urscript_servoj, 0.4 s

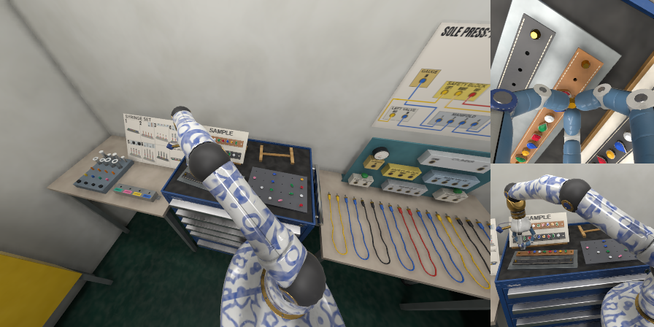R joints -41 53 -29 57 23 75 46, 592 277 1019, 0 -1 -100, 87 -49 0, 8, tips 0 -12 133, 11 6 133, -10 6 133. Torso joints 581. Base. Camera 19 138 1604, 66 -11 -74, -17 -99 0
servoj([-0.7150, 0.9170, -0.5007, 0.9976, 0.3981, 1.3160, 0.7971])
rq_move(240)
set_thumb([0.000, -0.012, 0.133])
set_index([0.011, 0.006, 0.133])
set_middle([-0.010, 0.006, 0.133])
set_torso([0.581])
set_base([0.000, 0.000, 0.0000])

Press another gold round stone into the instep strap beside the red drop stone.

servoj([-0.7091, 0.9518, -0.4927, 0.9659, 0.4112, 1.3078, 0.8222])
rq_move(255)
set_thumb([0.000, -0.009, 0.131])
set_index([0.006, 0.003, 0.130])
set_middle([-0.006, 0.004, 0.130])
set_base([0.000, 0.000, 0.0001])
